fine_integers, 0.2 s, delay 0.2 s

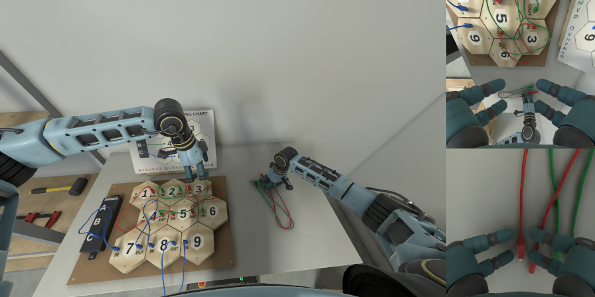R 472 -280 0, 2 1 -100, -30 96 0, 19, tips 18 -18 109, 19 18 109, -19 18 109, -19 -18 109. L 417 38 254, 0 -22 -98, 100 1 0, 40, tips 19 28 113, 19 -28 113, -19 -28 113, -19 28 112. Base. Head -5 48. Camera 132 -8 671, 67 -6 -74, -9 -100 0
47153,-28005,11,-4678,30894,53,1946,1836,-1762,10881,1857,1804,10868,-1857,1782,10876,-1857,-1776,10858,41659,3809,25384,20965,21113,-2365,3991,1857,2820,11263,1857,-2791,11252,-1857,-2785,11262,-1857,2813,11236,0,0,0,-868,8370

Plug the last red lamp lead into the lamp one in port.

47093,-28044,-1115,-4677,30831,16,620,1835,-1045,10938,1857,1192,10908,-1857,987,10966,-1857,-1142,10952,41644,3873,25381,20964,21112,-2374,4030,1857,2874,11309,1857,-2820,11262,-1857,-2814,11272,-1857,2808,11288,-20,2,-1,-866,8368
